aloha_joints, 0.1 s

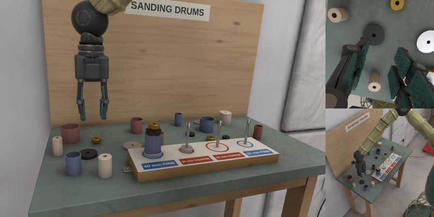R joints 131 7 28 97 -36 -46 65, 766 -44 992, -1 0 -100, -40 -91 0, 39. Torso joints 673. Camera 198 245 1180, 69 -67 -27, -68 -73 5
[2.292, 0.122, 0.484, 1.687, -0.622, -0.803, 1.134, 0.35, 0.673]

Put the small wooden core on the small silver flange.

[2.224, 0.067, 0.516, 1.561, -0.606, -0.842, 1.132, 0.35, 0.672]
